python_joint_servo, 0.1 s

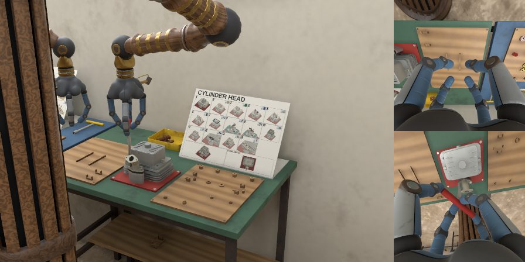R joints -8 64 -105 93 63 -77 -127, 397 253 221, 0 1 -100, -60 -80 -1, 103, tips 0 -61 178, 15 -1 178, 0 61 178, -13 0 178. L joints 103 83 -137 122 54 -56 9, 309 525 189, 0 0 -100, -91 42 0, 46, tips 0 33 179, 33 0 179, 0 -33 179, -33 0 179. Torso joints 662. Base. Camera -441 -1088 807, 61 70 -36, 75 -66 0
right.servo_j([-0.132, 1.125, -1.825, 1.619, 1.095, -1.353, -2.209])
right.gripper.move(0.103)
right.move_thumb(0.000, -0.061, 0.178)
right.move_index(0.015, -0.001, 0.178)
right.move_middle(0.000, 0.061, 0.178)
right.move_ring(-0.013, 0.000, 0.178)
left.servo_j([1.789, 1.442, -2.396, 2.122, 0.939, -0.985, 0.156])
left.gripper.move(0.046)
left.move_thumb(0.000, 0.033, 0.179)
left.move_index(0.033, 0.000, 0.179)
left.move_middle(0.000, -0.033, 0.179)
left.move_ring(-0.033, 0.000, 0.179)
torso.move(0.662)
base.move(0.000, 0.000, 0.000)

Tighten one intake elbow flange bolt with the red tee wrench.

right.servo_j([-0.134, 1.121, -1.828, 1.612, 1.091, -1.348, -2.211])
right.gripper.move(0.088)
right.move_thumb(-0.001, -0.032, 0.170)
right.move_index(-0.020, 0.000, 0.152)
right.move_middle(0.000, 0.020, 0.164)
right.move_ring(0.021, -0.001, 0.151)
